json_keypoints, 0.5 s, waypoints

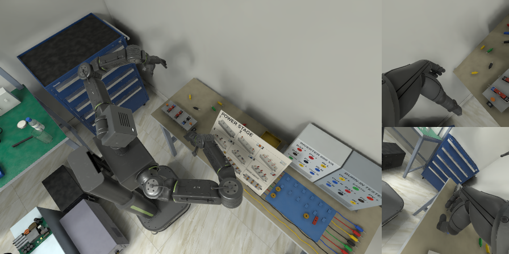R 357 -55 97, 2 8 -100, -16 98 8, 9, tips 14 24 90, 14 55 92, 6 37 62, -9 34 55, -18 33 50. L 448 332 312, 0 0 -100, -100 0 0, 81, tips 13 10 103, 18 -89 104, 3 -90 105, -11 -90 102, -24 -88 86. Base. Camera 110 -488 1211, 25 40 -88, 78 -62 -7
{"right": {"points": [355.2, -64.6, 216.4, 359.5, -69.1, 95.7, 354.7, -40.2, 98.0], "thumb": [14.3, 23.9, 90.0], "index": [14.4, 55.0, 91.9], "middle": [5.7, 36.8, 61.8], "ring": [-8.7, 34.1, 55.0], "little": [-18.4, 32.7, 49.5]}, "left": {"points": [448.6, 332.0, 432.0, 398.0, 331.7, 312.1, 498.6, 331.7, 311.9], "thumb": [12.6, 10.4, 103.3], "index": [17.7, -89.1, 104.2], "middle": [3.4, -89.5, 105.2], "ring": [-10.5, -90.1, 102.1], "little": [-23.7, -87.9, 85.7]}, "base": [0.0, 0.0, 0.000]}

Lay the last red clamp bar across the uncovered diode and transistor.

{"right": {"points": [355.0, -65.5, 216.5, 359.2, -69.9, 95.7, 354.5, -41.1, 98.1], "thumb": [14.3, 24.3, 90.1], "index": [14.6, 54.4, 91.8], "middle": [5.7, 36.9, 61.7], "ring": [-8.8, 34.2, 54.4], "little": [-17.9, 32.4, 49.2]}, "left": {"points": [448.3, 330.9, 432.5, 397.7, 330.7, 312.6, 498.3, 330.7, 312.4]}, "base": [12.4, -161.0, 0.037]}
